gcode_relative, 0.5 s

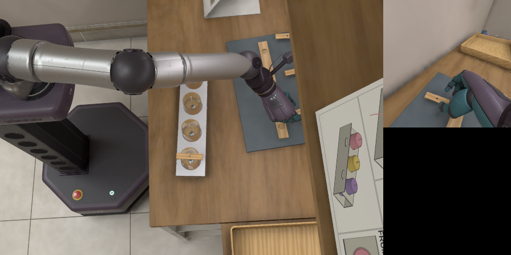R 796 -81 852, 49 14 -86, 28 -96 0, 15, tips 15 26 125, 15 69 125, 6 43 74, -10 41 66, -21 39 59. Base. Camera 557 -516 2010, -6 33 -94, 100 -5 -8

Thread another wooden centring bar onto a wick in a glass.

G91 G1 X12.8 Y4.3 Z-21.6 A-0.2 B-0.3 C0.5 S15.0
M100 (thumb) 0.0 -4.7 1.0
M100 (index) 0.0 2.9 1.0
M100 (middle) 0.0 0.0 2.0
M100 (ring) 0.0 -1.0 1.0
